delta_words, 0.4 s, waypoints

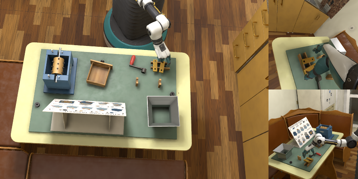R 305 1704 834, 1 100 -3, 61 -3 -79, 95, tips 15 -8 124, 24 102 126, 7 101 126, -10 40 66, -21 39 60. Base. Camera 1817, 7 94 34, 100 -8 0

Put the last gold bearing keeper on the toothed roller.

R left 27 up 4 near 20 tipaway 1 cw 29 open 1t500500500i500500500m500500500r500500500l500500500 B500500500
